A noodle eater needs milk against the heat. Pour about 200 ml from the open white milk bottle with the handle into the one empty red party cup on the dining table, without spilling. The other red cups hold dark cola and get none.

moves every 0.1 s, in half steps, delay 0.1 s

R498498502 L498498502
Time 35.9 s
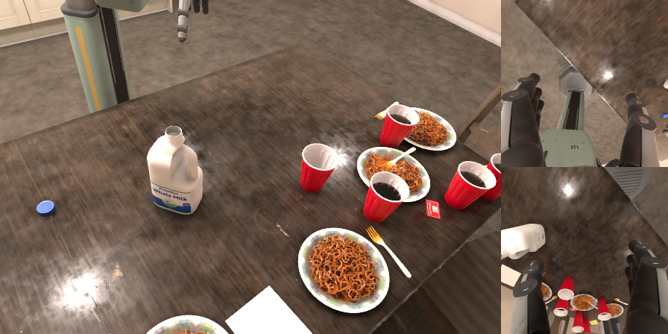C547 R473612470500600500511500599126t500425645i523574647m500574647r477574647e395537470 L514597551500600501488501401126t500576645i523426647m500426647r477426647e457531612

R498510498502502502500
R497528490504502506500
R497552478508504508500
R494576466510506507500
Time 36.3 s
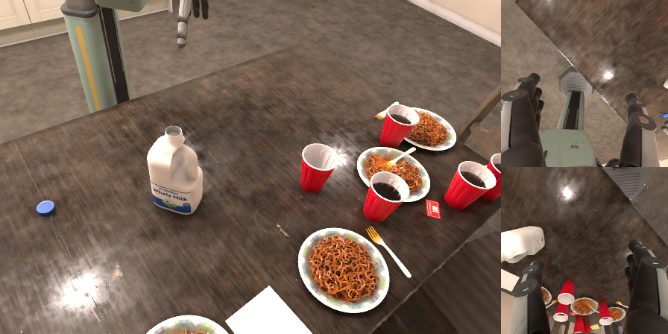C547 R473616469497600503512498599126t500425645i523574647m500574647r477574647e397538468 L514597551500600501488501401126t500576645i523426647m500426647r477426647e457531611

R486594457508508508500
R477602453506508504500e504536464
R469602454504508500500e488536467 L496498504
R465600454502508494500e476550459
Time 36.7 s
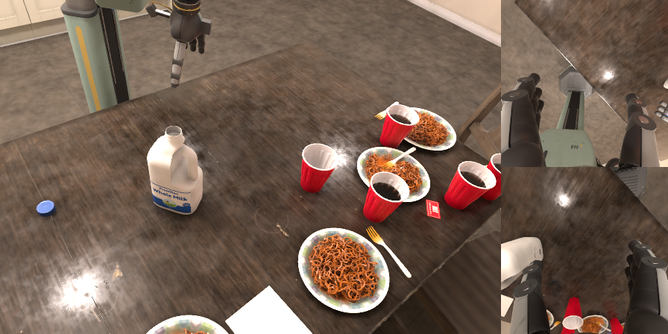C547 R469638458493599510519491598126t500425645i523574647m500574647r477574647e400546459 L514597550500600501488501401126t500576645i523426647m500426647r477426647e457531611

R461600452499508490500e462560460
R457600446497508486500e450560467
R455596444495506482500e439548481
R453592445491506476500e434536496
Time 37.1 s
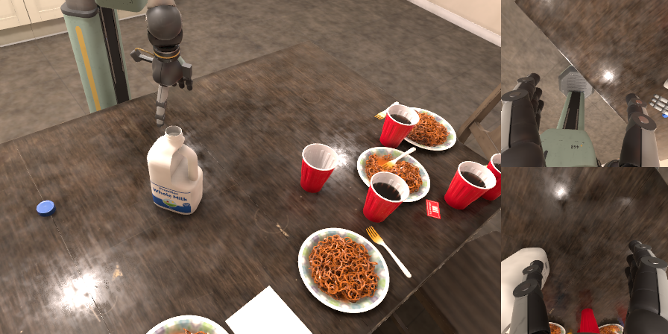C547 R461660447502599511524489596126t500425645i523574647m500574647r477574647e391558451 L514597551500600501488501401126t500576645i523426647m500426647r477426647e457531612

R449588443488506469500e435512516
R447580441486506463500e433500526
R451566441484506457500e427510526
R457550444481506453500
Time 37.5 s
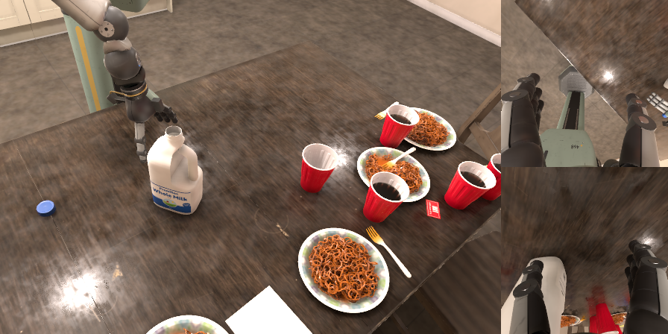C547 R451679433526597502526491596126t500425645i523574647m500574647r477574647e377562453 L514597551500600501488501401126t500576645i523426647m500426647r477426647e457531612

R461534448479506451500
R467514454479504449500
R476498461481502449500
R482486465481502449500
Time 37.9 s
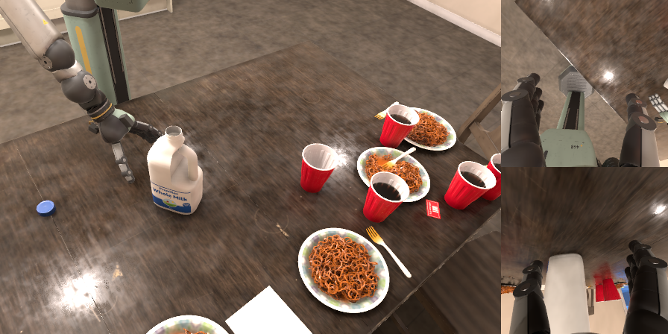C547 R445685423554583489528494596126t500425645i523574647m500574647r477574647e361569458 L514597551500600501488501401126t500576645i523426647m500426647r477426647e457531612

R488476469479502451500
R492468472481502453500e443564523
R499466478484500457500
R501466484486500465500
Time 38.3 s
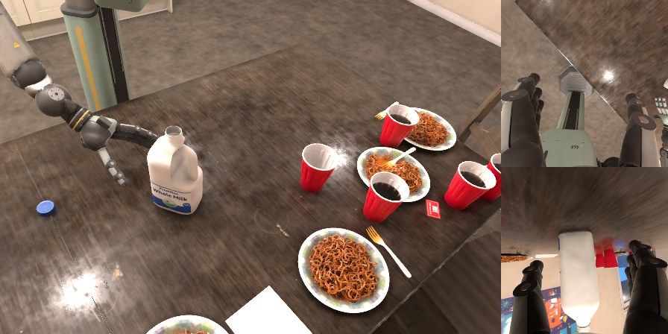C547 R442679415582553478527498596126t500425645i523574647m500574647r477574647e349580463 L514597551500600501488501401126t500576645i523426647m500426647r477426647e457531612

R501470490491500474500
R502478494493500480500
R502486498495500488500
R500492500
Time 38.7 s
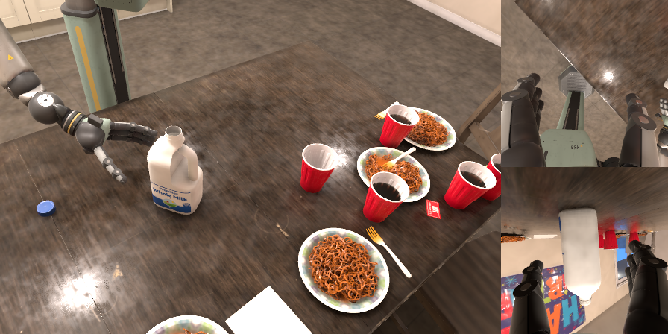C547 R443674412590535475527500596126t500425645i523574647m500574647r477574647e343590466 L514597551500600501488501401126t500576645i523426647m500426647r477426647e457531612

hold
hold
hold
hold
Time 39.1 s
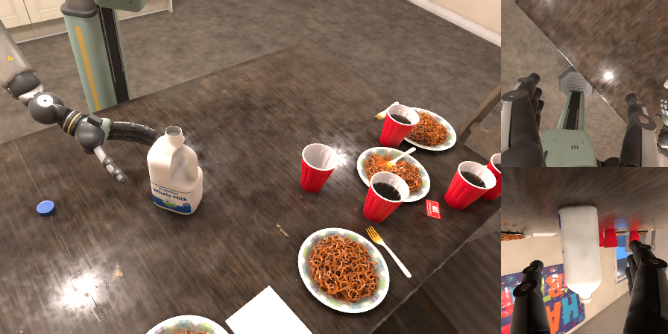C547 R443673412590535475527500596126t500425645i523574647m500574647r477574647e343590466 L514597551500600501488501401126t500576645i523426647m500426647r477426647e457531612

hold
R496496504
hold
hold
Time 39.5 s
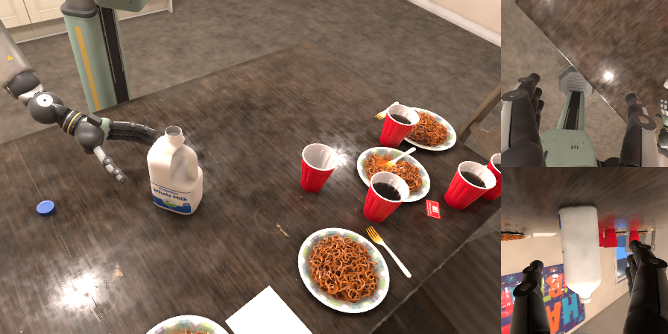C547 R443673412590535475527500596126t500425645i523574647m500574647r477574647e343590466 L514597551500600501488501401126t500576645i523426647m500426647r477426647e457531612

hold
R514500495t500503500i500497500m500497500r500497500
R531504488t500505500i500495500m500495500r500495500
R551510483
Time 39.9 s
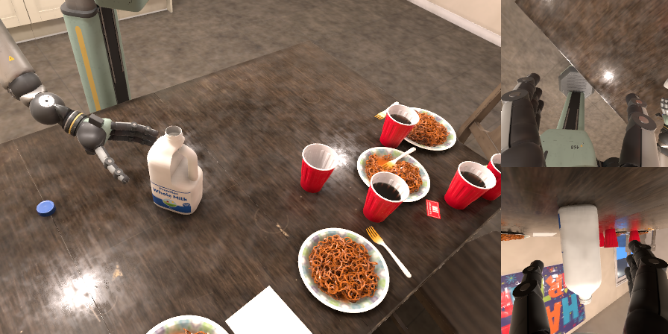C547 R444673412590535475527500596126t500425645i523573647m500573647r477573647e343590466 L514597551500600501488501401126t500576645i523426647m500426647r477426647e457531612

R565514478t500504500i500496500m500496500r500496500
R569516480t500503500i500496500m500496500r500496500
R563516482t500501500i500501500m500501500r500501500
R553512487498500500500t500509502i500496501m500496501r500496501
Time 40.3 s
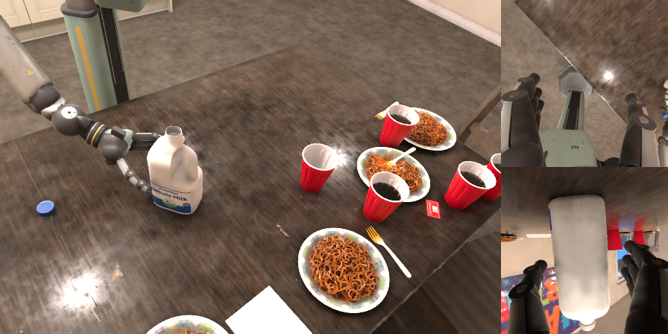C547 R459677407590535475527500596118t500431645i523566647m500566647r477566647e350596457 L514597551500600501488501401126t500576645i523426647m500426647r477426647e457531612

R544508491t500499500i500500499m500500499r500500499
R532504494t500502500i500499500m500499500r500499500
R518502497t500513502i500493501m500493501r500493501
R508500500t500499499i500500499m500500499r500500499
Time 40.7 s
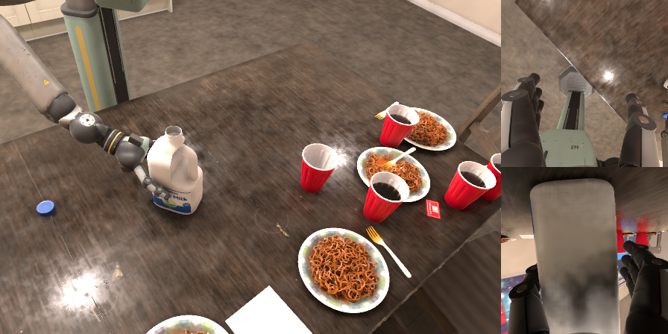C547 R468679404591534475527500596115t500433646i523565647m500565647r477565647e357600451 L514597551500600501488501401126t500576645i523426647m500426647r477426647e457531612

Rt500503500i500498500m500498500r500498500e498512500
R500498502t500494498i500503499m500503499r500503499
Rt500495498
Ri500499500m500499500r500499500
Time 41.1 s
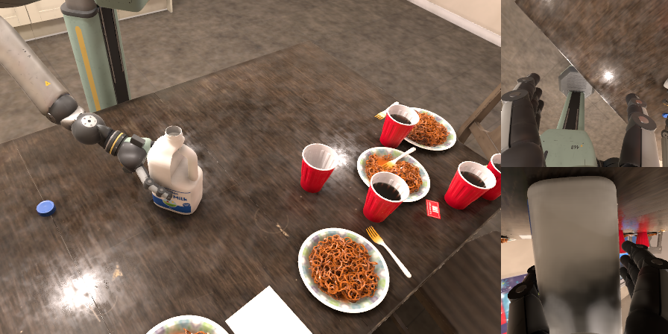C547 R469680404590534475527500596111t500435646i523564647m500564647r477564647e357602451 L514597551500600501488501401126t500576645i523426647m500426647r477426647e457531612

Rt500499499i500495500m500495500r500495500
hold
Ri500495500m500495500r500495500
Ri500495500m500495500r500495500
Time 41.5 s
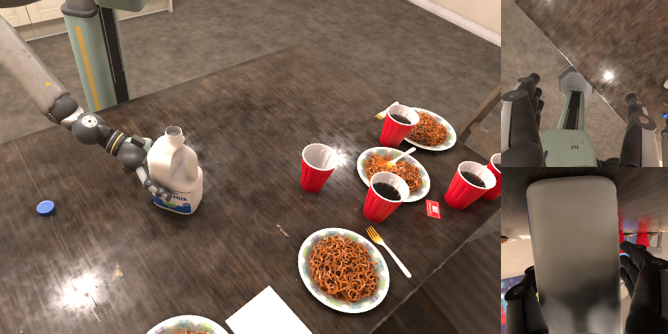C547 R469680404590535475527500596109t500433645i523560647m500560647r477560647e357602451 L514597551500600501488501401126t500576645i523426647m500426647r477426647e457531612

Ri500495500m500495500r500495500
Ri500495500m500495500r500495500
Ri500495500m500495500r500495500
Ri500495500m500495500r500495500
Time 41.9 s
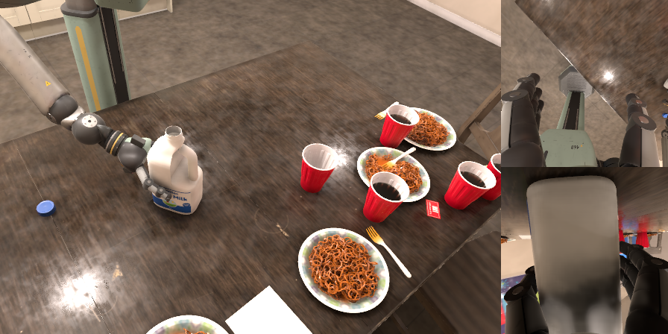C547 R469680404590535475527500596104t500433645i523555647m500555647r477555647e357602451 L514597551500600501488501401126t500576645i523426647m500426647r477426647e457531612

Ri500495500m500495500r500495500
Ri500495500m500495500r500495500
Ri500495500m500495500r500495500
Ri500495500m500495500r500495500
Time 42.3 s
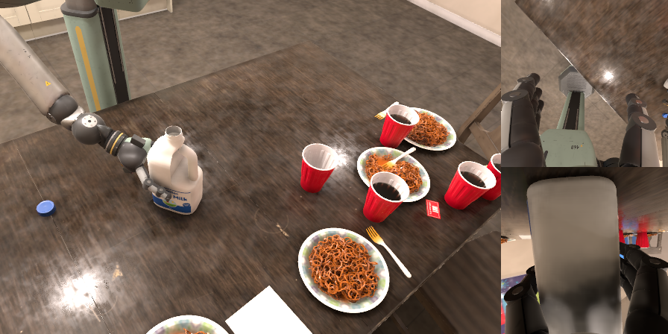C547 R469680404590535475527500596098t500433645i523549647m500549647r477549647e357602451 L514597551500600501488501401126t500576645i523426647m500426647r477426647e457531612

Ri500495500m500495500r500495500
Ri500495500m500495500r500495500
Ri500495500m500495500r500501500
Rt500513501i500498500m500498500r500498500
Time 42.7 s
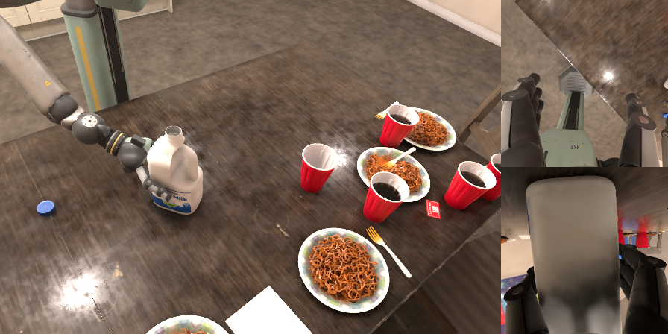C547 R469680404590535475527500596094t500433645i523545647m500545647r477546647e357602451 L514597551500600501488501401126t500576645i523426647m500426647r477426647e457531612

Rt500528501i500491500m500492500r500491500
Rt500541498i500484498m500484498r500483498
Rt500543495i500477497m500477497r500478497
R498496504t500540496i500476497
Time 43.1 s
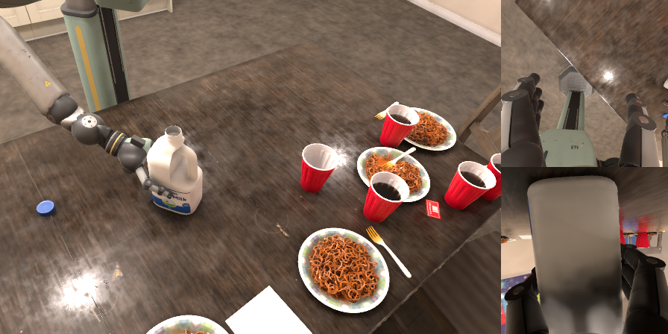C547 R469680404590535475527500596086t500442645i523545647m500545647r477545647e357602451 L514597551500600501488501401126t500576645i523426647m500426647r477426647e457531612

R498490504t500542495i500473496m500474496r500475497
R498482504
R500468502
R498456502
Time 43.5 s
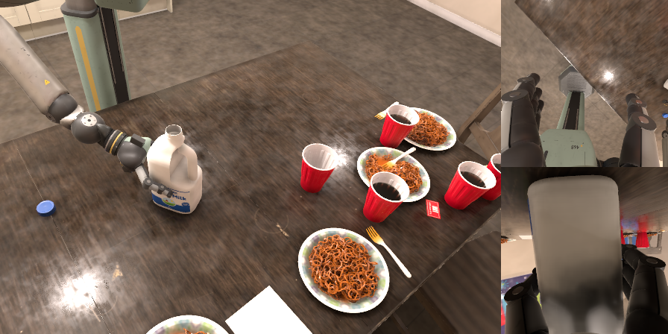C547 R469679404590535475527500596085t500443645i523545647m500545647r477545647e357601452 L514597551500600501488501401126t500576645i523426647m500426647r477426647e457531612

R496448504
R496450504
R498458502
R498472502
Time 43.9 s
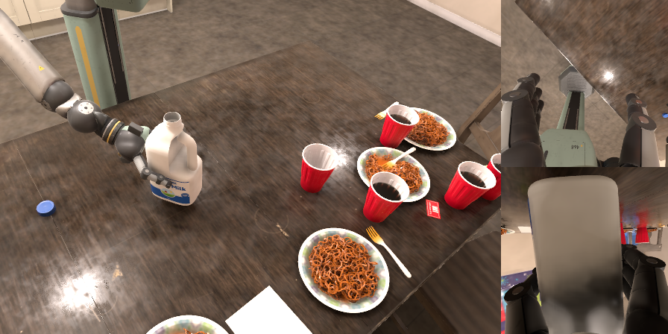C547 R469670404590535475527500596085t500443645i523545647m500545647r477545647e354596454 L514597551500600501488501401126t500576645i523426647m500426647r477426647e457531612

R498482502
hold
hold
hold
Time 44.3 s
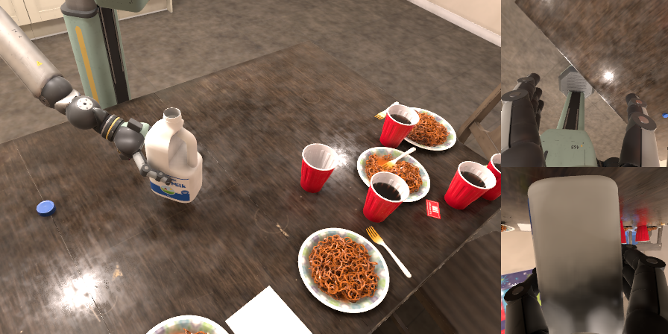C547 R469667404590535475527500596085t500443645i523545647m500545647r477545647e353595455 L514597551500600501488501401126t500576645i523426647m500426647r477426647e457531612

R518484499494502500500
R540472494488506503500
R565468486480510505500
R583468479471512510500
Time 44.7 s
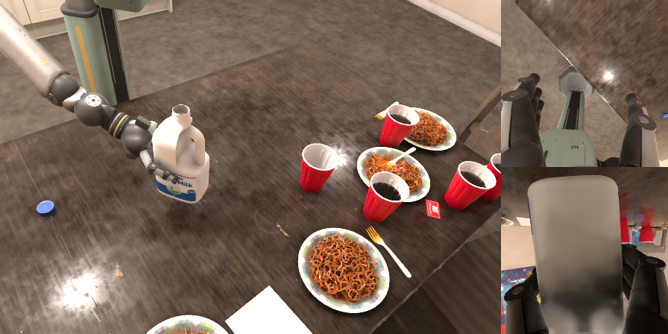C547 R473665403590534472529504596085t500443645i523545647m500545647r477545647e355595454 L514597551500600501488501401126t500576645i523426647m500426647r477426647e457531612

R591472479467512512500
R587478479465510512500e570524458
R579484481467510512500e570530462 Le502500496
R577486482467510512500e576528464 Le502504494
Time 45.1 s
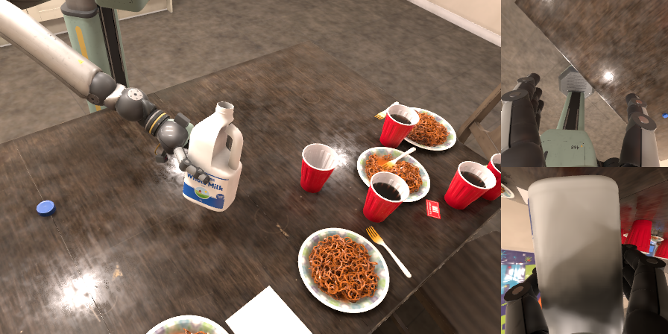C547 R492661397584533457535528589085t500443645i523545647m500545647r477546647e368598445 L515597551500600501488501401126t500576645i523426647m500426647r477426647e457531612

R573492486467508514500
R573492486465508516500
R569496486465508516500
R565498488465508516500
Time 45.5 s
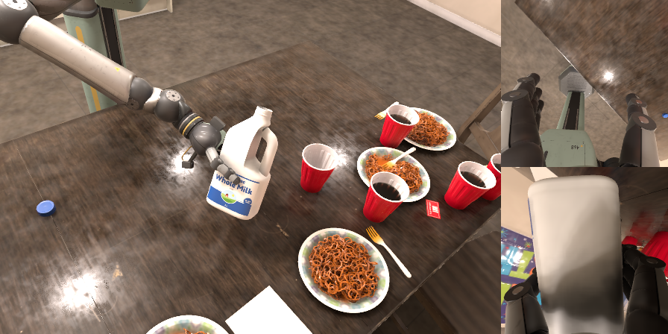C547 R511661392576529442536555575085t500443645i523545647m500545647r477546647e384603438 L514597551500600501488501401126t500576645i523426647m500426647r477426647e457531612

R560500491465506516500
R558500493467506516500
R554504495467508518500
R550506497467506518500
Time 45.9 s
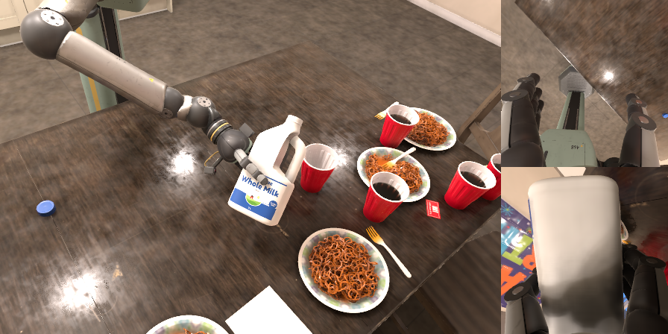C547 R523662390571523434532573560085t500443645i523545647m500545647r477546647e401609435 L514597551500600501488501401126t500576645i523426647m500426647r477426647e457531612

R544506497467506518500
R538506500469506516500
R530504502475504513500
R520502503481504511500
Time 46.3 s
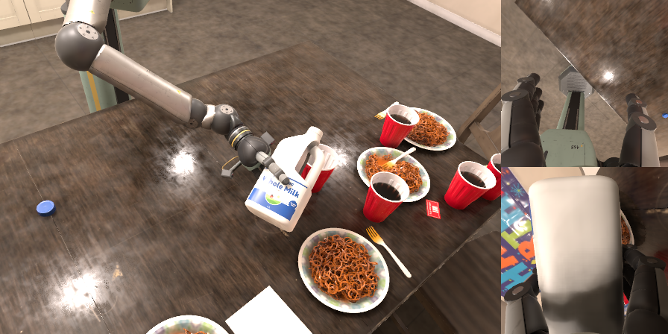C547 R534666389565515425522590537085t500443645i523546647m500545647r477546647e416615436 L514597551500600501488501401126t500576645i523426647m500426647r477426647e457531612

R512500503484504509500
R508498506490502507500
R502496504494500502500
hold
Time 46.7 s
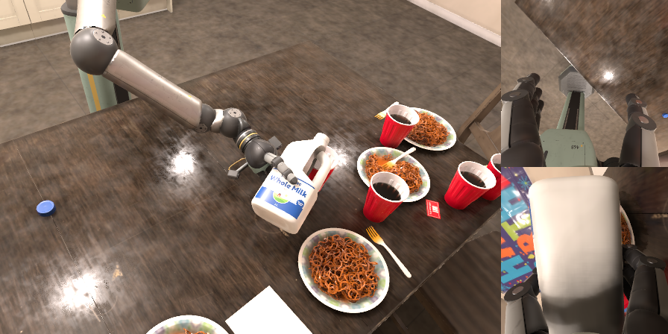C547 R537667389562512423518594529085t500443645i523546647m500545647r477546647e423617437 L514597551500600501488501401126t500576645i523426647m500426647r477426647e457531612

hold
hold
hold
hold
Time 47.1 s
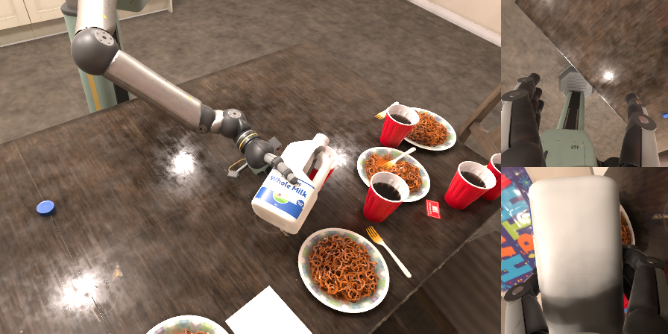C547 R537667388562511423518594528085t500443645i523546647m500545647r477546647e423618437 L514597551500600501488501401126t500576645i523426647m500426647r477426647e457531612

R496490504
hold
hold
hold
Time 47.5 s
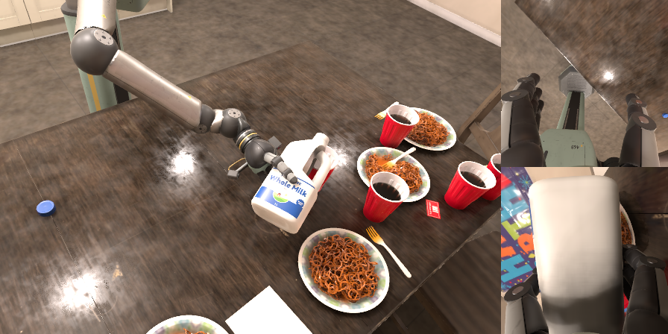C547 R537667389562511423518594528085t500443645i523546647m500545647r477546647e423617437 L514597551500600501488501401126t500576645i523426647m500426647r477426647e457531612

R506488496492500504500
R512484491486500509500
R508482494483500511500
R500484500481500511500
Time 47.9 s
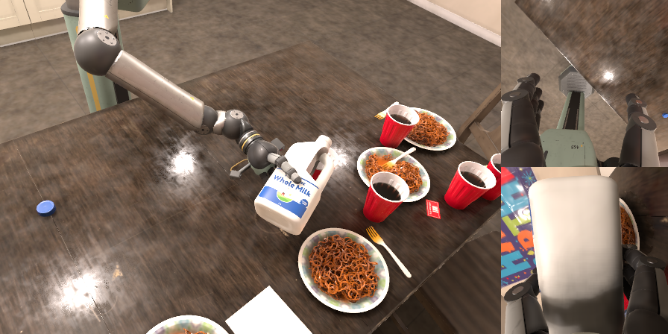C547 R539666387562509422513597522085t500443645i523546647m500545647r477546647e425618438 L514597551500600501488501401126t500576645i523426647m500426647r477426647e457531612

R494482502481500511500
R496480502482500509500t500544494i500475497m500475497
R498480504486500509500
R498482504488500507500
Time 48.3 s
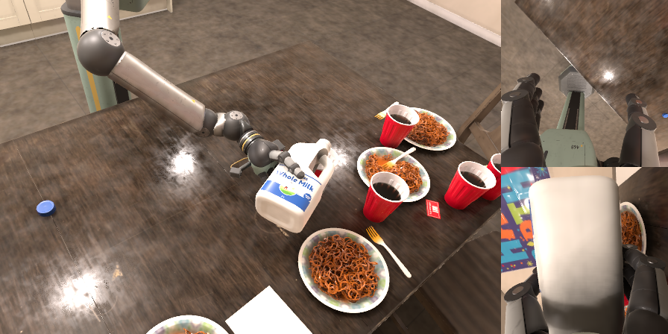C547 R539663386561504421505599509085t500444645i523546647m500546647r477546647e426618438 L514597551500600501488501401126t500576645i523426647m500426647r477426647e457531612

R498484504488500505500
R498484504490500505500
R498484504492500504500
R498486504494500502500
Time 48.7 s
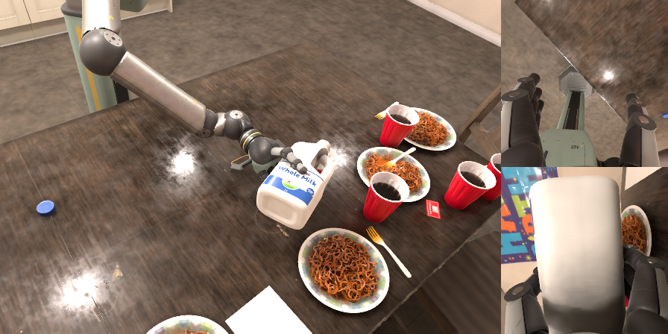C547 R539661387561500421500600501085t500444645i523546647m500546647r477547647e427618438 L514597551500600501488501401126t500576645i523426647m500426647r477426647e457531612

R498488504496500502500
R498488504496500502500
R498488504
R498488504498500500500
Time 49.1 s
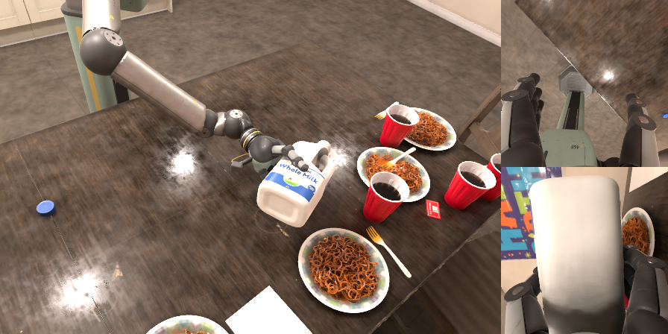C547 R539660387561499421498600497085t500444645i523546647m500546647r477547647e427618438 L514597551500600501488501401126t500576645i523426647m500426647r477426647e457531612

R498488504498500500500
R498490504498500502500
hold
R496490502498500500500
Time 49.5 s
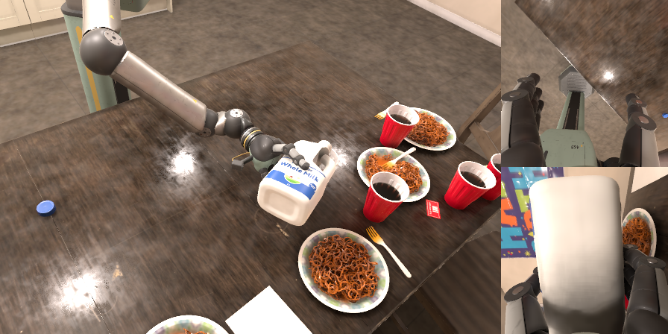C547 R539659387561499421497600496085t500444645i523546647m500546647r477547647e427618438 L514597551500600501488501401126t500576645i523426647m500426647r477426647e457531612

hold
R498492504
R498492504500500500500
R498490504
